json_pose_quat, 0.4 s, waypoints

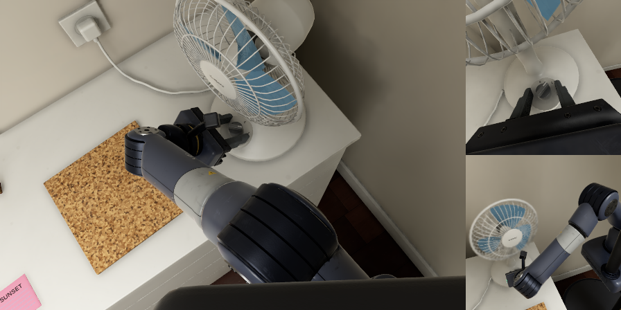R 76 567 56, 75 4 -66, 5 -100 0, 47. Camera -60 253 821, 12 33 -94, 83 -55 -8
{"arm": {"position": [0.076, 0.567, 0.056], "rotation": [0.013, -0.911, -0.024, -0.413], "gripper": 0.047}}

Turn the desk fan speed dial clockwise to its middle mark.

{"arm": {"position": [0.063, 0.568, 0.062], "rotation": [0.012, -0.918, -0.024, -0.397]}}
